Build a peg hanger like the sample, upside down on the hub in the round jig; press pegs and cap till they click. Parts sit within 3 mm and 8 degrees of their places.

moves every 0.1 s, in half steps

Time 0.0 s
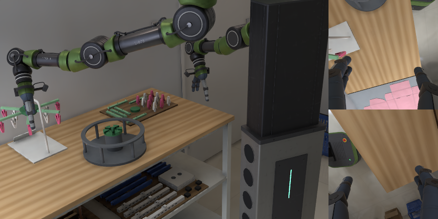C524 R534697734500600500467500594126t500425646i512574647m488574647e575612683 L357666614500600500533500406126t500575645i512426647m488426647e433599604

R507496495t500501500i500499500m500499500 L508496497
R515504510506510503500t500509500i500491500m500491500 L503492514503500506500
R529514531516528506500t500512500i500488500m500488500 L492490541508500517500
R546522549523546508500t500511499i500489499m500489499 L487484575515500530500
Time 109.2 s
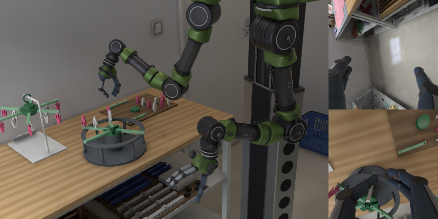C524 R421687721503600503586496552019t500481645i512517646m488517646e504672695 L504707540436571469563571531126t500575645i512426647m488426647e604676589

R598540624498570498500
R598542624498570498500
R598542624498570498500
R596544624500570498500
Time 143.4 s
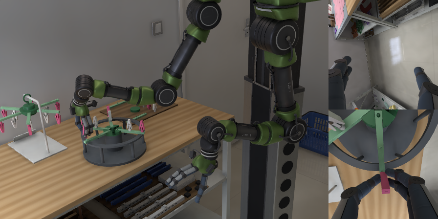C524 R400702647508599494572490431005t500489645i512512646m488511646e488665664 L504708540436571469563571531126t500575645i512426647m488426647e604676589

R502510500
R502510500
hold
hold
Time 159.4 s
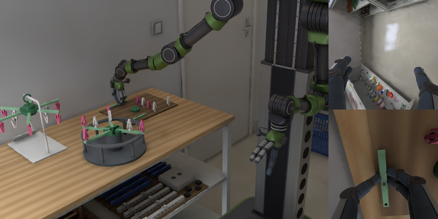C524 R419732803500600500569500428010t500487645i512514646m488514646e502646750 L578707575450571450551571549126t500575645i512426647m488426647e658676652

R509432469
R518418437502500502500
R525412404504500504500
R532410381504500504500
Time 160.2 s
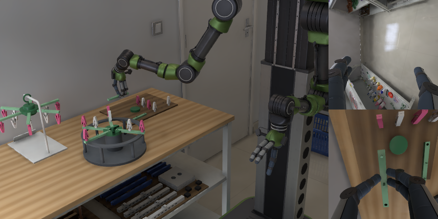C524 R426708775496600504569506428010t500487645i512514647m488514646e521666731 L578708575450571450551571549126t500575645i512426647m488426647e658676652

R536418355504500504500
R534418355506500505500
R534420353506500505500
R534422353
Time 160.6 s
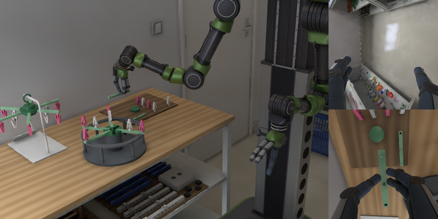C524 R431695752493599507569510428010t500487645i512514647m488514646e527671722 L578707575450571450551571549126t500575645i512426647m488426647e658676652

R537430351504500504500
R537442349504500504500
R537462343506500505500
R538482339506500505500
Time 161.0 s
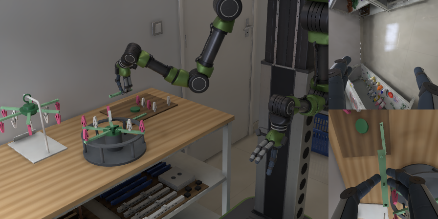C524 R435686732490599510569514429010t500487645i512514647m488514646e530672714 L578708575450571450551571549126t500575645i512426647m488426647e658676652

R538498337506500505500
R538512337504500504500
R536542353504500504500
R532572373504500504500
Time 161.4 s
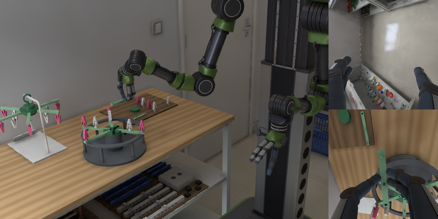C524 R441686706488598513568518429010t500487645i512514647m488514646e535673706 L578708575450571450551571549126t500575645i512426647m488426647e658676652

R525592404
R519594433502500502500
R510572461
R506546482
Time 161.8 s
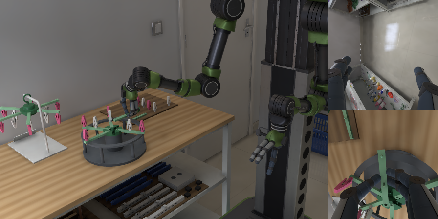C524 R444701691486598515568521429010t500487645i512514647m488514646e539674704 L578708575450571450551571549126t500575645i512426647m488426647e658676652

R503522492
hold
hold
hold
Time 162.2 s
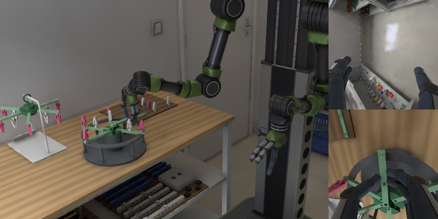C524 R444704689486598515568520429010t500487645i512514647m488514646e540675704 L578708575450571450551571549126t500575645i512426647m488426647e658676652

hold
hold
hold
R502500504
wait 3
R502504500500498500500
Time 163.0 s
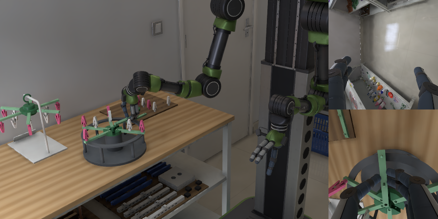C524 R444704690486598515568520429010t500487645i512514647m488514646e540675704 L578708575450571450551571549126t500575645i512426647m488426647e658676652

R502510500502496498500
R502514500
R502512500
R502508500
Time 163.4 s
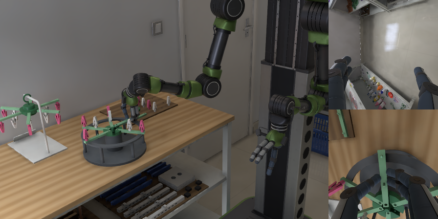C524 R444706690487598516569520431010t500487645i512514647m488514646e540675704 L578708575450571450551571549126t500575645i512426647m488426647e658676652

R504504498
hold
R504500498
R502500500494500495500
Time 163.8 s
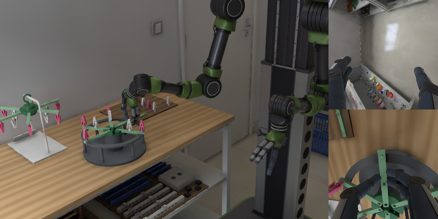C524 R445707689487598516569521431010t500487645i512514647m488514646e541675704 L578708575450571450551571549126t500575645i512426647m488426647e658676652

R500502502487500489500
R497504506480500482500
R497506506478500478500
R497510506480500482500i500494498m500495499
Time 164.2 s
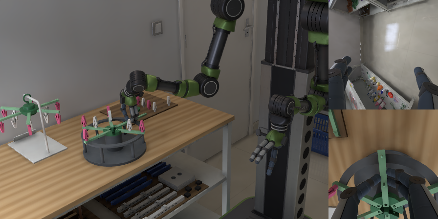C524 R445708690496600506570507429010t500487645i512514647m488514646e538674705 L578708575450571450551571549126t500575645i512426647m488426647e658676652

R498510504485500487500
R500508504491500493500
hold
hold
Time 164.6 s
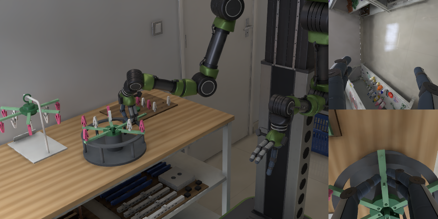C524 R444709690500600501571500429010t500487645i512514647m488514647e536674705 L578708575450571450551571549126t500575645i512426647m488426647e658676652

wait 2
R502498500t500503499i500497499m500497499
Rt500500499i500499500m500499500
Rt500498500i500502500m500502500
Rt500498500i500503500m500503500
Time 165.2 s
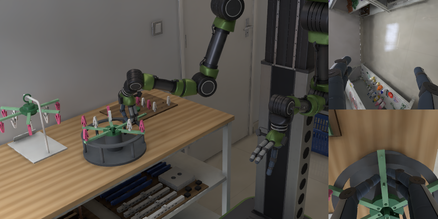C524 R444709690500600501571500429012t500485645i512515647m488514647e536674705 L578708575450571450551571549126t500575645i512426647m488426647e658676652

Rt500497500i500504500m500504500
R502494500
R502472500t500498500i500501500
R501448508
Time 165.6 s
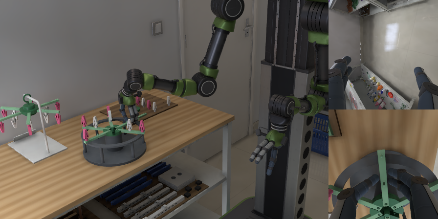C524 R444709690500600501571500429018t500483645i512518647m488518647e536673705 L578708575450571450551571549126t500575645i512426647m488426647e658676652

R502436538498500498500t500499500
R504442579
R506460621m500499500
R507478651496500498500
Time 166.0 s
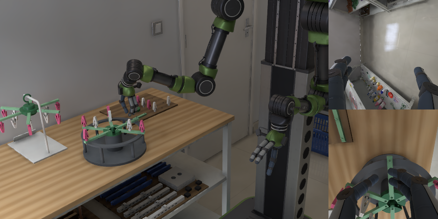C524 R444700699501600500571499429019t500482645i512518647m488518647e535673708 L578708575450571450551571549126t500575645i512426647m488426647e658676652

R506494667
R507506674496502498500
R507514674498502498500
R507518674498502498500
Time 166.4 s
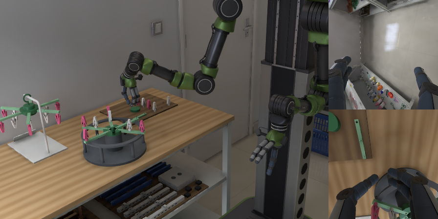C524 R445700726503600497570496429019t500481645i512518647m488517647e536674715 L578707575450571450551571549126t500575645i512426647m488426647e658676652

R509522674498502498500
R509524674498502498500
R509524674498502498500
R507526674498500498500
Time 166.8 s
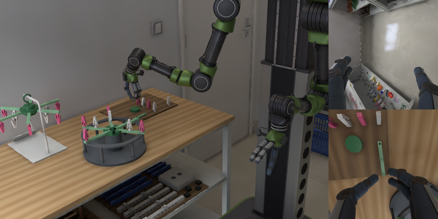C524 R446704753505600495569494428019t500481645i512518647m488517647e535674723 L578708575450571450551571549126t500575645i512426647m488426647e658676652

R507528674496500498500
R507528674
R510532670498502500500
R508536662498502500500
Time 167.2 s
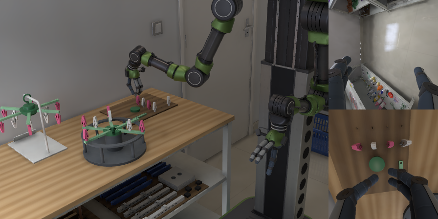C524 R446709780506600493569491428019t500481645i512518647m488517647e530670733 L578707575450571450551571549126t500575645i512426647m488426647e658676652

R509542634
R506544601
R506534559500500500500
R503518528
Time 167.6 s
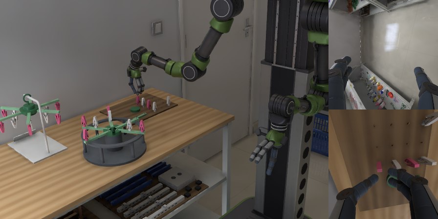C524 R447715797507599492569490428019t500481645i512518647m488517647e527667741 L578707575450571450551571549126t500575645i512426647m488426647e658676652

hold
hold
hold
hold
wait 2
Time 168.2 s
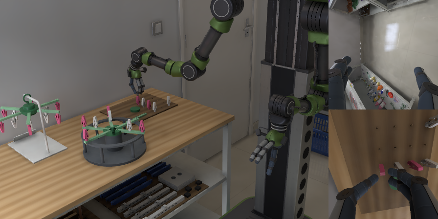C524 R447717799507599492569490428019t500481645i512518647m488517647e526666742 L578707575450571450551571549126t500575645i512426647m488426647e658676652

R502498498
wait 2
R502520496
R502542496502500498500
R502562496
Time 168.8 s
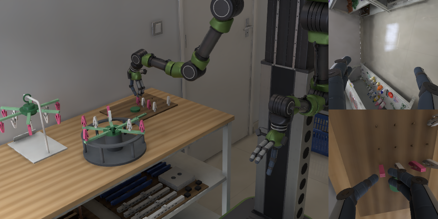C524 R447720799507599492569490428019t500481645i512518647m488517647e527667742 L578707575450571450551571549126t500575645i512426647m488426647e658676652

R502568498
R502558498
R502544500
R502526500
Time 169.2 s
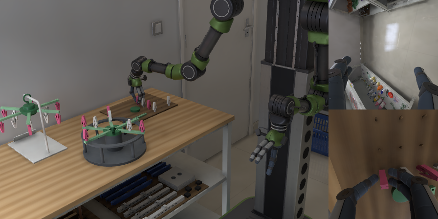C524 R447729799508599493569489428019t500481645i512518647m488517647e526666741 L578707575450571450551571549126t500575645i512426647m488426647e658676652

hold
hold
hold
hold
R504498500498500502500t500505500i500494500m500494500
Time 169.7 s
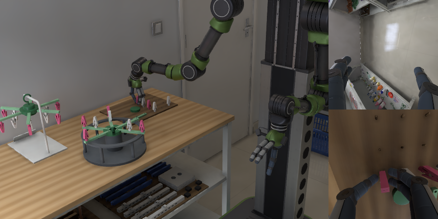C524 R447731799508599493569490428019t500482645i512518647m488517647e526666741 L578707575450571450551571549126t500575645i512426647m488426647e658676652

hold
R504498502t500505500i500494499m500494499
Ri500498499m500498499
Rt500505498i500495498m500495498
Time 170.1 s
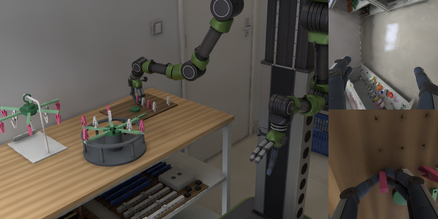C524 R447731799507599492569490428009t500486646i512512647m488512647e526666742 L578707575450571450551571549126t500575645i512426647m488426647e658676652

Rt500511495i500491497m500491497
Rt500515492i500488495m500487495
R502494500t500514493
R502478498i500488495
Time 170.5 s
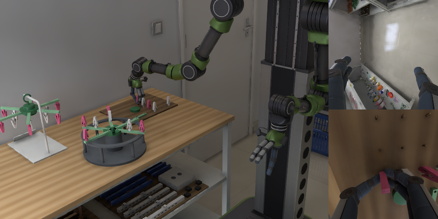C524 R447730799507599492569489428005t500488644i512511646m488511646e526666742 L578707575450571450551571549126t500575645i512426647m488426647e658676652

R502456498t500514494m500486494
R502432496i500487495
R503414490
R503404466
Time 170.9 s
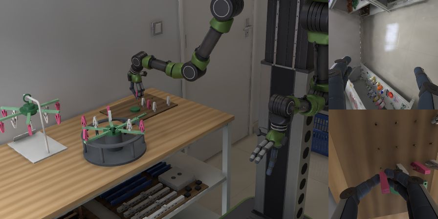C524 R447720798507599492569490428005t500488644i512511646m488511646e527667741 L578707575450571450551571549126t500575645i512426647m488426647e658676652

R504404436t500515493
R508418400
R508436372
R510452354
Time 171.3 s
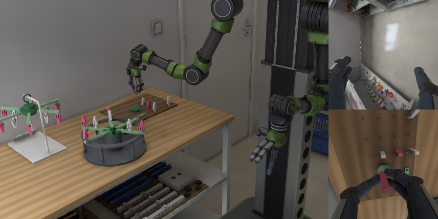C524 R448708783506600493569490428005t500488644i512511646m488511646e530670735 L578707575450571450551571549126t500575645i512426647m488426647e658676652

R511462346t500514494i500488495
R511466344
R511470342
R511472342
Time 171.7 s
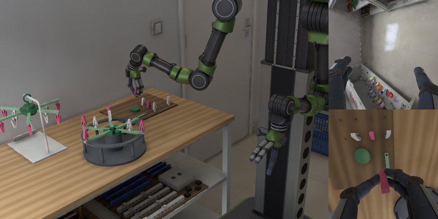C524 R449703759506600493569490428005t500488644i512511646m488511646e535673726 L578708575450571450551571549126t500575645i512426647m488426647e658676652

R511474342
R511474342
R509474342
R509476342
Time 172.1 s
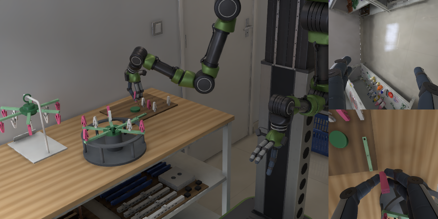C524 R450699734507600493569490428005t500488644i512511646m488511646e538675719 L578708575450571450551571549126t500575645i512426647m488426647e658676652

R511480342498498500500
R511484342
R511490346
R509504366
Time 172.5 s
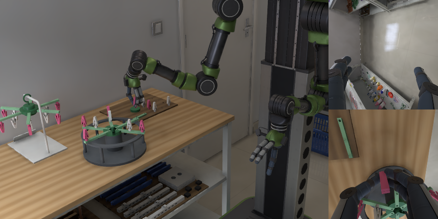C524 R452697709507600493569490429005t500488644i512511646m488511646e538675712 L578708575450571450551571549126t500575645i512426647m488426647e658676652

R508518392
R507524430
R506520462
R503512486
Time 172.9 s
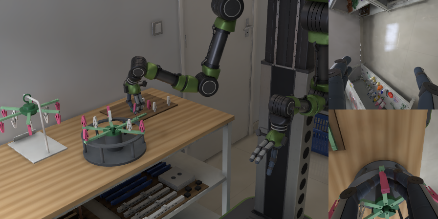C524 R452700698507599492569490429005t500488644i512511646m488511646e539675709 L578708575450571450551571549126t500575645i512426647m488426647e658676652

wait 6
R502498502
hold
hold
R502504502500502498500
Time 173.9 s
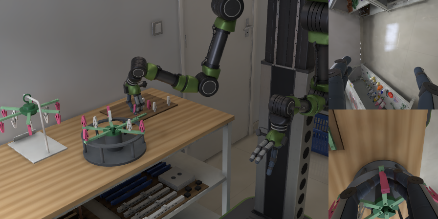C524 R452701698507599492569489429005t500488644i512511646m488511646e539675709 L578708575450571450551571549126t500575645i512426647m488426647e658676652

R502510502502504498500
R502512500
R502510500t500513495
R502510500500502500500
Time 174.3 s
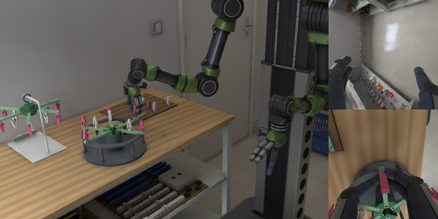C524 R452703698508599493568489428005t500488644i512511646m488511646e539675709 L578708575450571450551571549126t500575645i512426647m488426647e658676652

R502510500
hold
Ri500489495m500488494
Rt500513495m500488495
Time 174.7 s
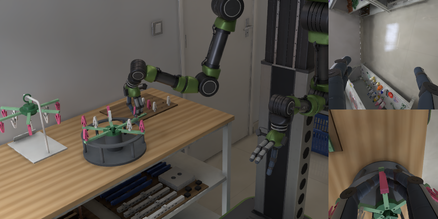C524 R452704698508599492568489427005t500488645i512510646m488510646e539675709 L578707575450571450551571549126t500575645i512426647m488426647e658676652

hold
hold
R502506502
R502512502
